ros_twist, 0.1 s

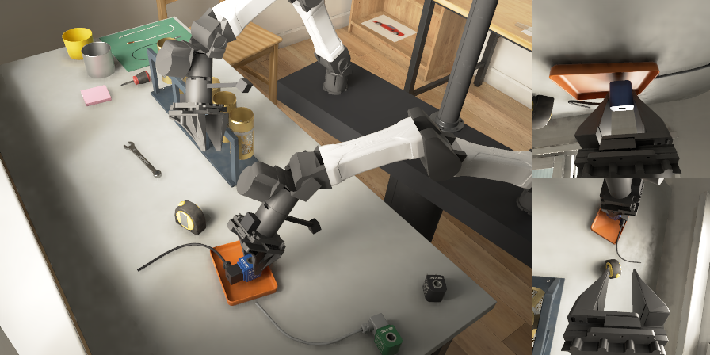R 556 -214 972, 43 46 -78, 88 -3 47, 40. L 607 -14 801, 63 -7 -78, 18 98 6, 36. Camera 1035 491 1696, -48 -53 -69, -75 66 1

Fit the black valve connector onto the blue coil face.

right_twist: {linear: {x: 0.000, y: 0.000, z: 0.000}, angular: {x: 0.00, y: 0.00, z: 0.00}}
right_gripper: {position: 0.040}
left_twist: {linear: {x: 0.045, y: -0.016, z: -0.003}, angular: {x: -0.28, y: -0.13, z: 0.05}}
left_gripper: {position: 0.026}
